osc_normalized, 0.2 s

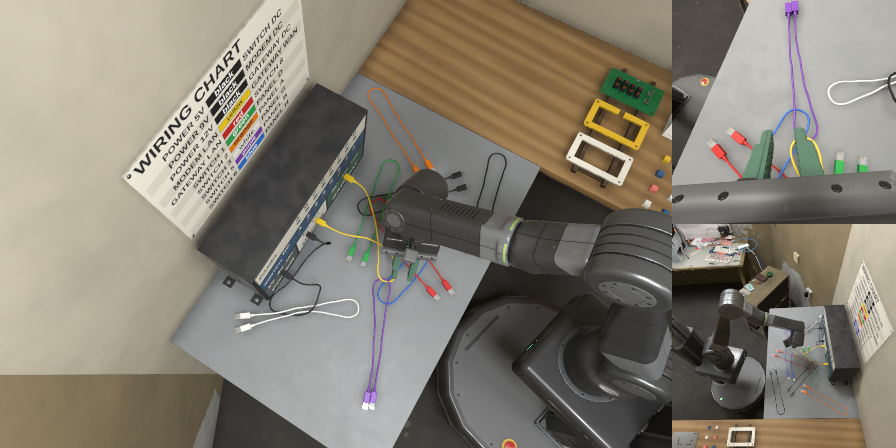R 495 195 865, -31 39 -87, 78 62 0, 23. Base. Camera 436 434 1878, 23 -20 -95, -68 -73 -1

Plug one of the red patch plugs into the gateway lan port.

[-0.104, -0.114, -0.033, -0.002, -0.007, 0.382, 0.59, 0.000, 0.000, 0.000]
